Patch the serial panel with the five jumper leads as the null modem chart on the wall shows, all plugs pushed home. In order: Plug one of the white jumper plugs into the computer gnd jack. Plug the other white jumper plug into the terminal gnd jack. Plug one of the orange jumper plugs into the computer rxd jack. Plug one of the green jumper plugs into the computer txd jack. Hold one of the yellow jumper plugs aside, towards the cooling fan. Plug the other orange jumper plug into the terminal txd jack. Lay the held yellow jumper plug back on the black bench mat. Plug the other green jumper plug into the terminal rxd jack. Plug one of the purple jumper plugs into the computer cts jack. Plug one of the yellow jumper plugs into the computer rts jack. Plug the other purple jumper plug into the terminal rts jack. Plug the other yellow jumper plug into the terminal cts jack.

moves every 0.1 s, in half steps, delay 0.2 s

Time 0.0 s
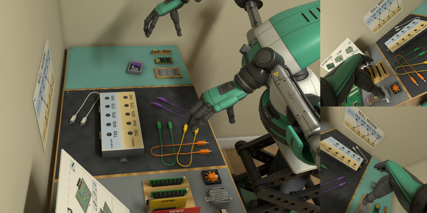C539 R515638530499600500401499486096t515488623i521606624m504606625r487607622l472604602e599618588 L547649421501600500599499514096t515512623i521394624m504394625r487393622l472396602e608633354

hold
R502494500 L502494500
R504482501e508482498 L504482499e490498502
R504466501500500502500e514460499 L504468501500500502500e486490503
R506452501e518440498 L504454501e491476504
R506446501e515432494 L504448501e493466506
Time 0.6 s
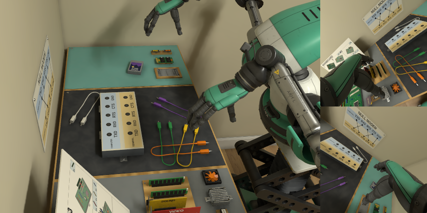C539 R515634530499600500401499486096t515488623i521606624m504606625r487607622l472604602e600614588 L547645421500600500599500514096t515512623i521394624m504394625r487393622l472396602e606633355

R504442501e515432492 L504442499e492464510
R498448500e513436493 L500448500e496464509
R498456500e511440495 L498454500e499462506
R500456500e511442495 L500456500498500500500e503462505
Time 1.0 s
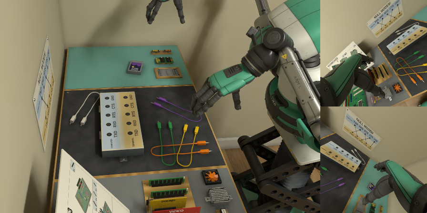C539 R516623530498600500401498486096t515488623i521606624m504606625r487607622l472604602e603600586 L548633421500600500599500514096t515512623i521394624m504394625r487393622l472396602e605625356

R500456500e511444495 L500456500e503462505
R500458500e509446496 L500458500e503466505
R500458500e509446496 L498458500e503466505
R498458500e507448496 L498458500e503466505
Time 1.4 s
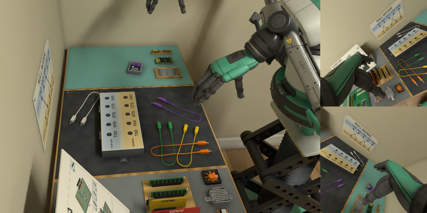C539 R516614530499600500401499486096t515488623i521606624m504606625r487607622l472604602e605589585 L548624421500600499599501514096t515512623i521394624m504394625r487393622l472396602e606618358

R498462500e507450496 L500462500e503468505
R498460500e505450497 L500460500e501468506
R500458500e505448495 L498458499e500468508
R498460499e505448495 L498460499e500470508
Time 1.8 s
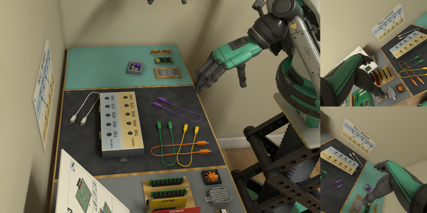C539 R516606530499600500401499486096t515488623i521606624m504606625r487607622l472604602e606578584 L548616421500600499599501514096t515512623i521394624m504394625r487393622l472396602e606611359

R498464499e503452495 L498464499501500498500e498474509
R498470500e501456498 L498470500e498478507
R498480500e500466500 L498482500e496488507
R498494500500500498500 L498494500e493504506
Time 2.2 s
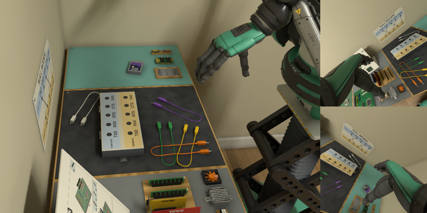C539 R516598530499600500401499486096t515488623i521606624m504606625r487607622l472604602e607568583 L548608421501600500599499514096t515512623i521394624m504394625r487393622l472396602e606605361

R498502500
hold
hold
R502496500
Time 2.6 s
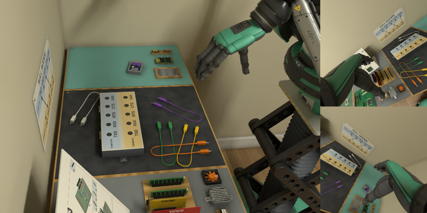C539 R515598530500600500401500486096t515488623i521606624m504606625r487607622l472604602e607566583 L547608421501600500599499514096t515512623i521394624m504394625r487393622l472396602e605606361

B500499502
B503490512
B509476530
B516461548
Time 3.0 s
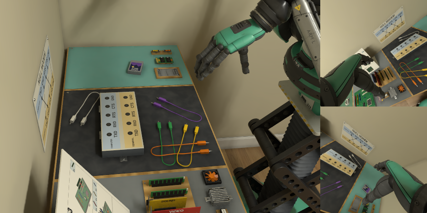C539 R515597529500600500401500485096t515488623i521606624m504606625r487607622l472604602e605566584 L548608420500600500599500515096t515512623i521394624m504394625r487393622l472396602e606606362

B520453559
B520450561
B518456554
B513468540
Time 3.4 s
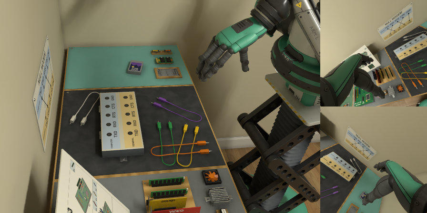C539 R497598525500600500404500470096t515488623i521606624m504606625r487607622l472604602e580566592 L547608424501600500596500530096t515512623i521394624m504394625r487393622l472396602e614606373

B506485521
hold
hold
hold
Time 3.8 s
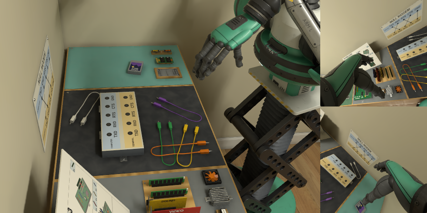C539 R489598522500600500407500463096t515488623i521606624m504606625r487607622l472604602e566566595 L546608424501600500593499537096t515512623i521394624m504394625r487393622l472396602e617606379

hold
hold
hold
hold
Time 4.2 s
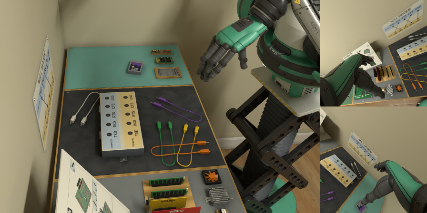C539 R490597521500600500407500463096t515488623i521606624m504606625r487607622l472604602e567566594 L547608423501600500593500537096t515512623i521394624m504394625r487393622l472396602e617606379

hold
hold
hold
hold
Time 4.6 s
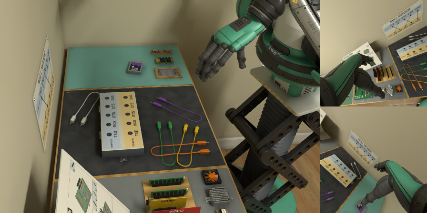C539 R491597521500600500407500463096t515488623i521606624m504606625r487607622l472604602e567566595 L547608423500600500593500537096t515512623i521394624m504394625r487393622l472396602e617606379

Ri498500500m500487500r500495501
Ri496500500m500461491r500472499l501485506
Ri495500500m501443468r501440477l505454502
Rm502452453r502440452l507436478
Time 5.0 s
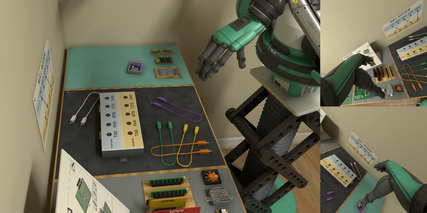C539 R490597521500600500407500463095t515488623i519606624m504591625r487599623l472602604e567566595 L547608423501600500593500537096t515512623i521394624m504394625r487393622l472396602e617606379

Ri498500500m502475459r504464447l506451454
Rl504479458
Rm501499492r500500487l501498479
Rm500500498l500502494
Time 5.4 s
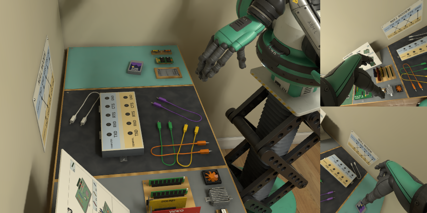C539 R490597521500600500407500463071t515488623i516605624m506543577r490540570l478537568e567566595 L547608423501600500593500537096t515512623i521394624m504394625r487393622l472396602e617606379

Rr500500499l500501497
R498500507498502500500l500501497
R491500521496508501500l501500498
R482500537495514503500
R474502554491518504500e516512523
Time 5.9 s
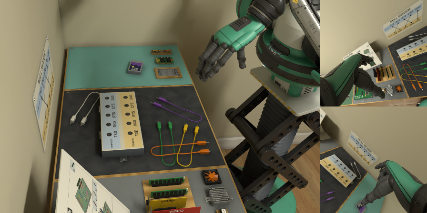C539 R490597522499600499407499464072t515488623i516605624m506543574r490540566l478539561e567567596 L547608423501600500593500537096t515512623i521394624m504394625r487393622l472396602e617606379

R469504569489522505500e521516528
R464508583485528506500e523524536
R463518593483532506500e524534540
R462528598479534507500e525542543
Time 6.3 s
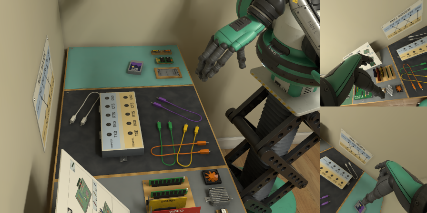C539 R484598534496600493403495478072t515488623i516605624m506543574r490540566l479539560e571570601 L547608423501600500593500537096t515512623i521394624m504394625r487393622l472396602e617606379

R462540600479534505500e522550542
R463548595477534506500e520556540
R467562586474532504500e515562538
R469574569472530503500e510568535
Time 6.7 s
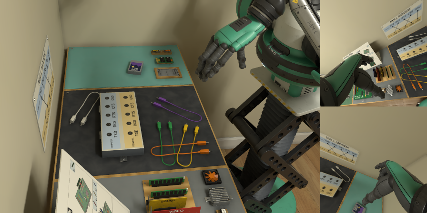C539 R476604553489597479401489503072t515488623i516605624m506543574r490540566l479539560e575581610 L547608423500600500593500537096t515512623i521394624m504394625r487393622l472396602e617606379

R470586548473526500500e501574529
R471594525473520500500e493576520
R471596499473516500500e484574512
R473594474475512498500e476572504
